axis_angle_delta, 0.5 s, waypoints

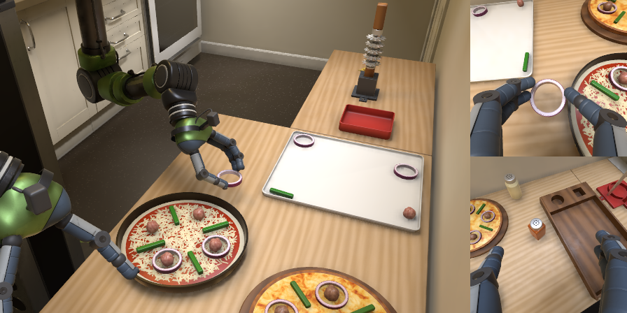R 472 -453 1027, 58 -35 -74, -42 -90 10, 126, tips 0 -75 146, 12 74 147, -12 74 147. L 495 18 875, 72 -4 -69, -18 -98 -13, 43, tips 0 31 145, 12 -27 146, -12 -32 147. Base. Camera 741 -688 1439, -26 78 -57, 95 32 0

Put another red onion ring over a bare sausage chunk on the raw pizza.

right position: 0.0 0.0 0.0
left position: -8.1 -11.1 -0.8; rotation: -0.36 -0.02 -0.93 0.9; gripper: 2.9; thumb: 0.0 -0.4 -0.1; index: 0.0 0.0 0.0; middle: 0.0 0.7 -0.1
base: 0.0 0.0 0.0
